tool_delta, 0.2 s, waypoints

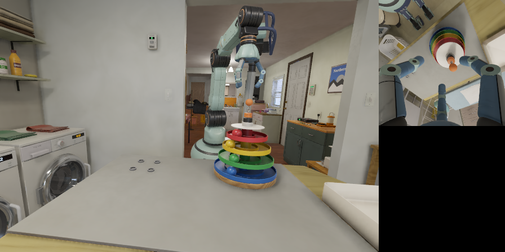R 227 -58 712, 0 100 0, 32 0 -95, 80, tips 0 -48 146, 41 24 146, -41 24 147. Base. Camera 321, 0 17 99, 100 -2 0

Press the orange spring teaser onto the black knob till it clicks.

done
